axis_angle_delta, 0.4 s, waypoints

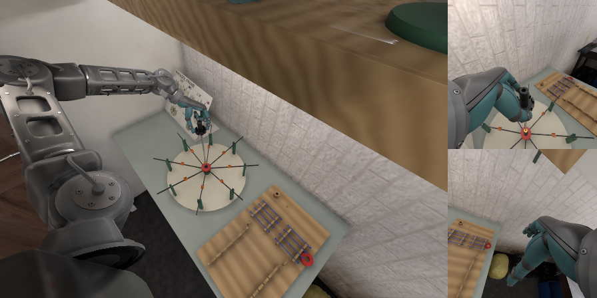R 362 -49 1300, 0 0 -100, 100 0 0, 96, tips 15 -12 123, 21 106 124, 4 106 125, -13 107 122. L 312 589 1127, -4 -50 -87, -100 9 0, 28, tips 15 -16 125, 15 -73 126, 6 -45 64, -10 -43 57. Base. Camera 190 70 1642, 25 58 -78, 92 -40 0

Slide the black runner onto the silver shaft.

right position: 0.0 0.0 0.0
left position: 0.1 0.0 -0.2; rotation: -0.61 0.33 0.72 0.4; gripper: 1.2; thumb: 0.1 -0.8 -0.1; index: 0.1 0.8 -0.1; middle: 0.0 0.0 0.1; ring: 0.0 0.0 0.1
